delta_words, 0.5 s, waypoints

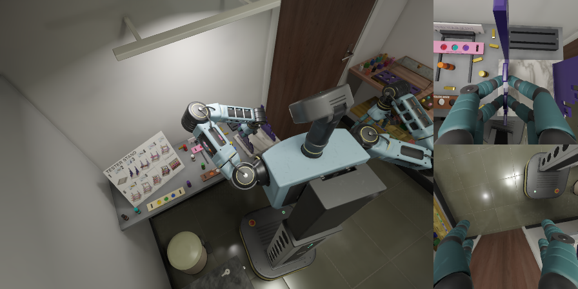R 658 846 677, -1 100 0, -96 0 -28, 112, tips 19 -66 131, 19 66 131, -19 66 131, -19 -66 131. L 79 925 746, -22 91 37, 86 0 50, 0, tips 19 8 130, 19 -7 130, -19 -5 129, -19 4 129. Base. Camera 1061, -6 81 59, 100 8 0

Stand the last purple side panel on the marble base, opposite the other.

R right 0t500500500i500500500m500500500r500500500 L right 2 down 14 away 4 tipnear 1 ccw 2 tipleft 3t500471481i500540464m500537468r500467474 B500500500
